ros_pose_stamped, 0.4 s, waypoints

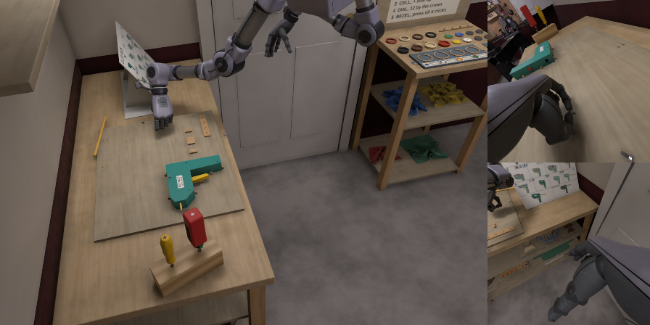R 222 -64 1049, -37 43 -82, 92 6 -39, 96, tips 15 -12 123, 26 105 124, 5 106 125, -16 106 122, -40 102 103. L 433 486 890, 15 13 -98, 84 -55 6, 0, tips 16 -36 108, 21 -54 109, 5 -44 69, -12 -41 61, -27 -38 55. Base. Camera -633 1236 1846, 47 -56 -68, -79 -61 -4
right_pose: {position: {x: 0.2220, y: -0.0643, z: 1.0492}, orientation: {x: -0.686, y: -0.663, z: -0.019, w: 0.299}}
right_gripper: {position: 0.0960}
right_thumb: {thumb_x: 0.0150, thumb_y: -0.0121, thumb_z: 0.1231}
right_index: {index_x: 0.0259, index_y: 0.1054, index_z: 0.1244}
right_middle: {middle_x: 0.0050, middle_y: 0.1063, middle_z: 0.1253}
right_ring: {ring_x: -0.0161, ring_y: 0.1062, ring_z: 0.1217}
right_little: {little_x: -0.0397, little_y: 0.1020, little_z: 0.1032}
left_pose: {position: {x: 0.4325, y: 0.4862, z: 0.8901}, orientation: {x: -0.874, y: -0.475, z: -0.100, w: 0.022}}
left_gripper: {position: 0.0000}
left_thumb: {thumb_x: 0.0156, thumb_y: -0.0357, thumb_z: 0.1079}
left_index: {index_x: 0.0215, index_y: -0.0536, index_z: 0.1094}
left_middle: {middle_x: 0.0050, middle_y: -0.0436, middle_z: 0.0687}
left_ring: {ring_x: -0.0115, ring_y: -0.0413, ring_z: 0.0611}
left_little: {little_x: -0.0273, little_y: -0.0385, little_z: 0.0553}
base: {forward: 0.0000, left: 0.0000, turn_left: 0.000}

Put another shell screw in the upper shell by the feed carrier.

right_pose: {position: {x: 0.2225, y: -0.0643, z: 1.0495}, orientation: {x: -0.686, y: -0.663, z: -0.019, w: 0.299}}
left_pose: {position: {x: 0.3863, y: 0.5061, z: 0.9161}, orientation: {x: -0.949, y: -0.299, z: -0.010, w: 0.103}}
left_thumb: {thumb_x: 0.0163, thumb_y: -0.0379, thumb_z: 0.1071}
left_index: {index_x: 0.0215, index_y: -0.0512, index_z: 0.1081}
left_middle: {middle_x: 0.0050, middle_y: -0.0436, middle_z: 0.0694}
left_ring: {ring_x: -0.0114, ring_y: -0.0414, ring_z: 0.0611}
left_little: {little_x: -0.0271, little_y: -0.0386, little_z: 0.0553}
base: {forward: 0.0000, left: 0.0002, turn_left: 0.000}
